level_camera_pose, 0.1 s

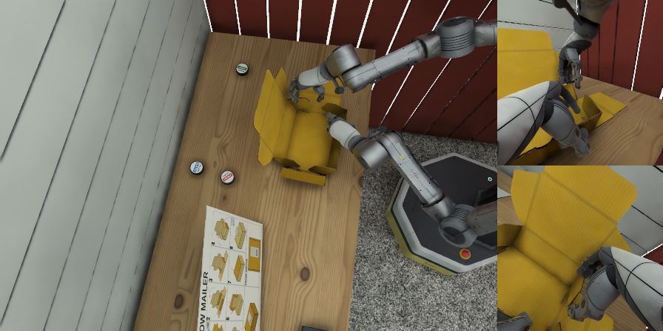R 118 1284 695, 5 99 -10, -99 6 16, 63, tips 12 11 134, 25 91 136, 7 90 135, -11 91 131. L 235 1326 626, 10 80 60, 85 25 -47, 20, tips 16 -25 122, 17 -76 124, 7 -47 80, -11 -43 71. Base. Camera 1388, -7 94 33, 100 7 0
R530821424505599490401506516063t500500500i500500500m500500500r500500500 L559832406510580560585525453020t500500500i500500500m500500500r500500500 B500500500

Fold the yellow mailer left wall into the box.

R530822424505599490401507516063i500499500 L558832407510580560585525453020
